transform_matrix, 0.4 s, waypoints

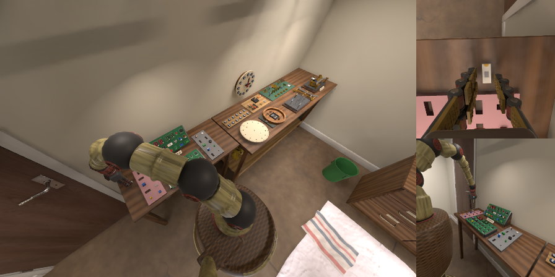R 612 359 56, 0 -1 -100, 100 -1 0, 29. Base. Camera 37 152 958, 45 -38 -81, -64 -77 1
matrix: 0.005 1.000 -0.002 0.612 1.000 -0.005 -0.010 0.359 -0.010 -0.002 -1.000 0.056; gripper: 0.029
base: 0.000 0.000 0.000

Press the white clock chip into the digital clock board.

matrix: 0.005 1.000 0.004 0.613 1.000 -0.005 -0.002 0.360 -0.002 0.004 -1.000 0.045
